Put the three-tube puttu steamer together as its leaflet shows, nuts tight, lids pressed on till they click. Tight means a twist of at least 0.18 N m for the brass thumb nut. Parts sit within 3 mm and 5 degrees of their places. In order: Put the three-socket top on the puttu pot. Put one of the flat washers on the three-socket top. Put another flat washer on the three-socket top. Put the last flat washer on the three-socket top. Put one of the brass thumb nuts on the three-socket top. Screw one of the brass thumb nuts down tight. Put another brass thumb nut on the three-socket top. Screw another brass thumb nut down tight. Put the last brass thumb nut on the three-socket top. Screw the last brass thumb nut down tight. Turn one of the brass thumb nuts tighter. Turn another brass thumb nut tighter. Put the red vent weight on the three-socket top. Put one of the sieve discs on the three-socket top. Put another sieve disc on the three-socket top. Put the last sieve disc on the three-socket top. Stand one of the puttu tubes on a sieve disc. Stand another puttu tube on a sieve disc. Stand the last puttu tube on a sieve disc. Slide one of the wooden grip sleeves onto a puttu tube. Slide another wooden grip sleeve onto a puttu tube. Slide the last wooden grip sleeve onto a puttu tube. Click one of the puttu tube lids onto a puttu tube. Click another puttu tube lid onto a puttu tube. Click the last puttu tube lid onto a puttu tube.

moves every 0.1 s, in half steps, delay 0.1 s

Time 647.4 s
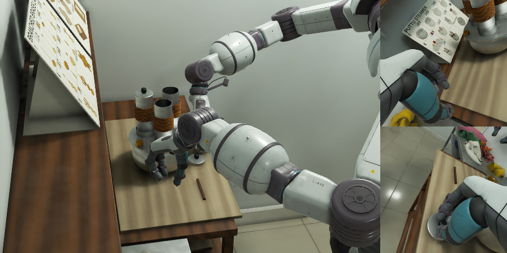C531 R516784690501600500493500400007t522543653i534571655m509570654e601707782 L489744582500600500581500441033t522469653i534416655m509416654e592699488

R500478500
R500458500
R500440500e498470514
R500422500
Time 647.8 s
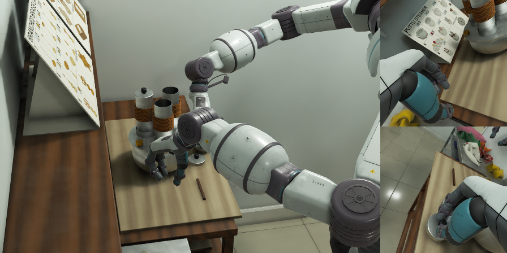C531 R516778690500600500493500400007t522543653i534570655m509570654e601703784 L489744582500600500581500441033t522469653i534416655m509416654e592699488

R500406500
R498396499500500500500
R498390499e493454515
R500388500e492452514
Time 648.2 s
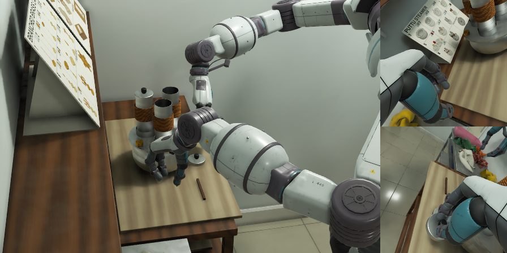C531 R516759690500600500493500400007t522543653i534570655m509570654e600695787 L489744582500600500581500441033t522469653i534416655m509416654e592699488

R499388502500502500500e494454513
R500390500501512498500e499456513
R496386498501524498500e503454517
R491390496501534498500e502454514
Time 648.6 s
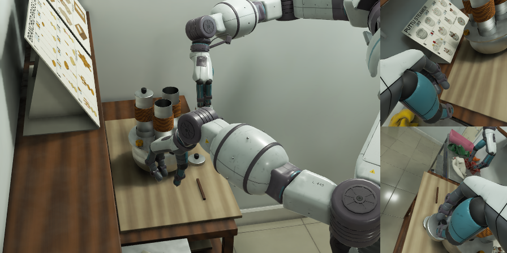C531 R516736690500600500488500401007t522543653i534570655m509570654e600686790 L489744582500600500581500441033t522469653i534416655m509416654e592699488

R479394493498538499500e494456508
R457404483500538500500
R434428472500538500500
R416458464500536500500
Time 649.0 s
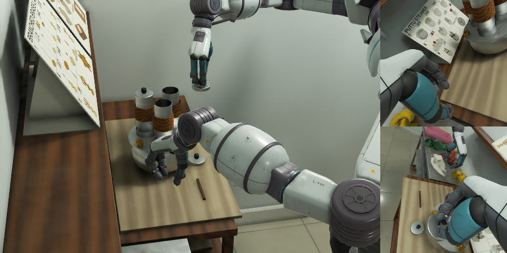C531 R510716688500600500463500407007t522543653i534570655m509570654e595678789 L489743582500600500581500441033t522469653i534416655m509416654e592699488

R409484463500534500500
R416502466500530500500
R432508471501524503500e459496466
R450508479500518504500
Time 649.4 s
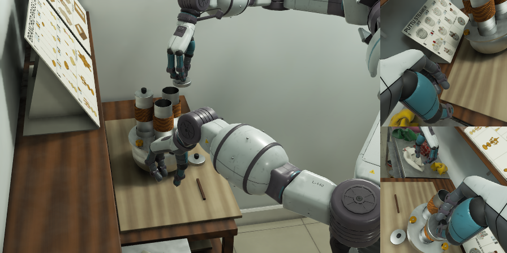C531 R493712681502600500443501418007t522543653i534570655m509570654e584677780 L488744582500600500581500441033t522469653i534416655m509416654e592699488

R469510486500510504500
R485512493499506502500
R494508499
R497502501
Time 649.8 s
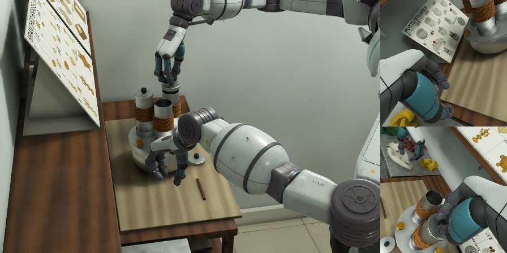C531 R487714678501600499437500422007t522543653i534570655m509570654e581678778 L489744582500600500581500441033t522469653i534416655m509416654e592699488

hold
hold
R501508498
R501516498
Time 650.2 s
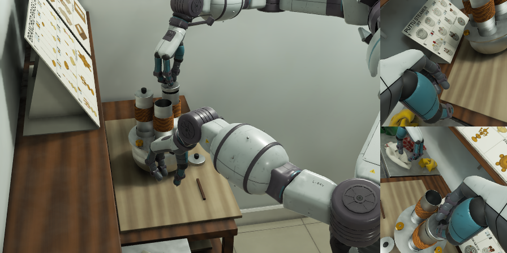C531 R487715678500600499437500422007t522543653i534570655m509570654e582678778 L489744582500600500581500441033t522469653i534416655m509416654e592699488

R501520498
R500518500i498493498m500496499
R500518500
R502518501
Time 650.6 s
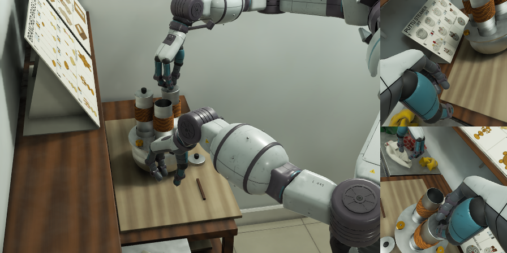C531 R487719678500600499437500422007t521543653i534570655m509570655e582680778 L489744582500600500581500441033t522469653i534416655m509416654e592699488

R502518501
R500520500
R500524500
R499528502
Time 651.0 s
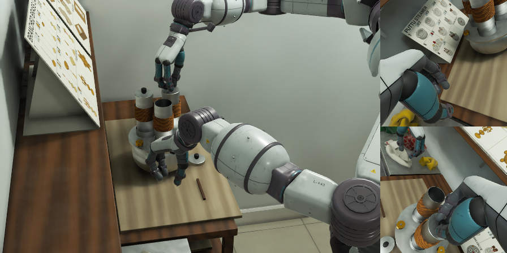C531 R487719678499600499437499422007t521543653i533570655m509570654e582680778 L489744582500600500581500441033t522469653i534416655m509416654e592699488

R499528502i499495498m499495498
hold
R499518502
R499508502
R499498502
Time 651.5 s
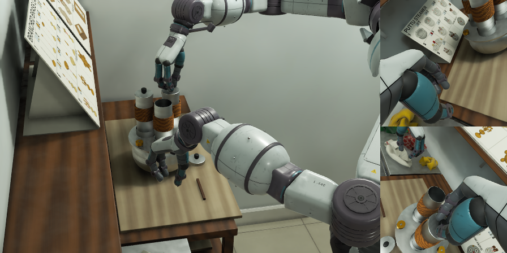C531 R487719678500600499437499422006t521543653i533570655m508569654e582681778 L489744582500600500581500441033t522469653i534416655m509416654e592700488

R500490500
R500482500
R500480500
R500486500
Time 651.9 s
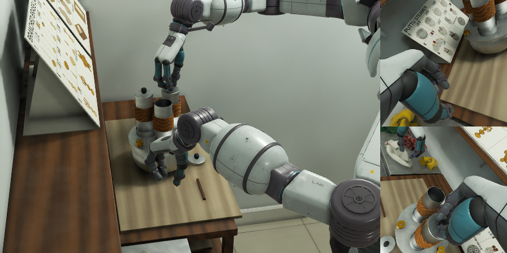C531 R487717678500600499437500422007t521543653i534570655m508569654e582680778 L488744582500600500581500441033t522469653i534416655m509416654e592699488

R500494500
hold
hold
hold
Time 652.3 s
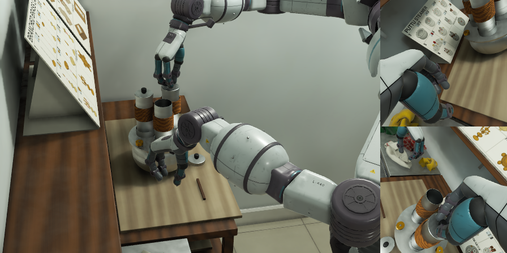C531 R487716678500600499437499422007t521543653i534570655m508569654e582679778 L489743582500600500581500441033t522469653i534416655m509416654e592699488

hold
R503506499e499496502
R501514498e500498500
R500518500
R499514502
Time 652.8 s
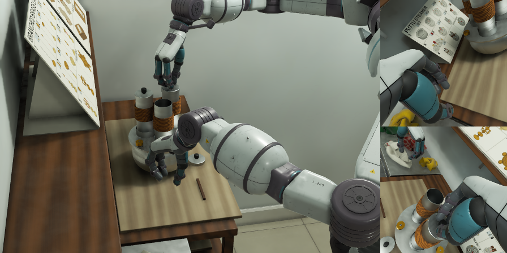C531 R487718678500600499437500422007t521543653i534570655m508569654e582679778 L489744582500600500581500441033t522469653i534416655m509416654e592699488

R501510503
R500504500
hold
hold
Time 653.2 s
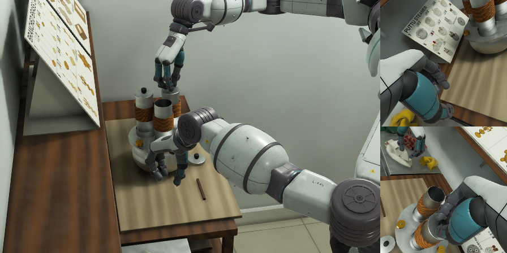C531 R487719678500600499437499422007t521543653i533570655m508569654e582680778 L489744582500600500581500441033t522469653i534416655m509416654e592699488

hold
R500502500t500505499i500497499m500498499 L507502523499508502500t499496500i500503500m500503500
Rt501500500i500499500m500499500 L516504551499516502500t500495499i500502500m500502500
Rt500499500i500501500m500501500 L525506580497526501500t501484496i499507498m500507498e469518525
L527506594497532501500t500498500i500502500m500502500
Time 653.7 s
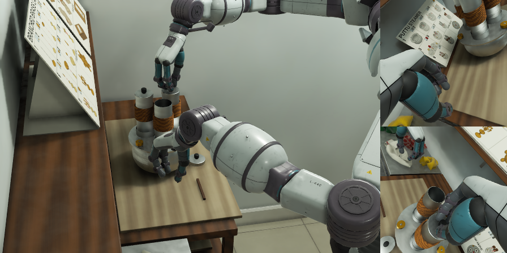C531 R487719678500600499437500422009t522541653i534571655m508570655e582680778 L491744591499600500575500433022t522462652i533419654m509419654e589702491

Rt500500499i500502500m500502500 L533508610497536503500t500495499i500503499m500503499
R499498502t500499500m500502500 L535508620498538504500t501486496i499508498m499507497
R499482513500504500500t500495500i499506500m500506500 L538508623499540502500t500502501i500499501m500499501
R494464528502512501500t500493500i499509500m500510500 L537506625499542502500t499509502m500497502
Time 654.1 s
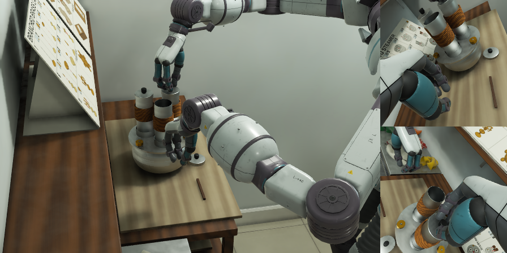C531 R487718679500600499436500423014t521539653i534574655m508573654e582680778 L498746614497600498555500416007t523452650i533425653m509425652e579709502

R487462553502524501500t500495500i500506500m500507500 L540508624498542504500t499512503
R483476571500532500500t500499500 L540510624498540504500
R481488586500538500500e535482534 L540510624498540504500e445524578
R480490588500538500500m501500500 L537508625498540504500
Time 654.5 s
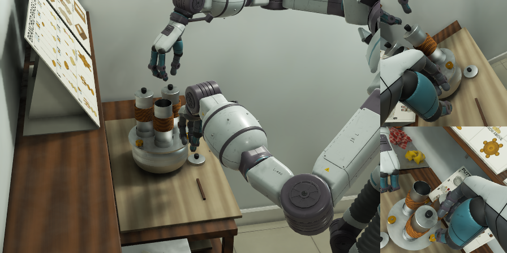C531 R484713692500600500422500437024t521535653i534580655m508580654e587676784 L506748638493600498529500404023t521464653i533420655m509421654e568715517

R480492588500538500500 L536510622501540503500
R481494586502540501500 L538520619501540503500
R478492587502540501500 L535538611501536503500
R479490585502538501500 L529558595501530503500
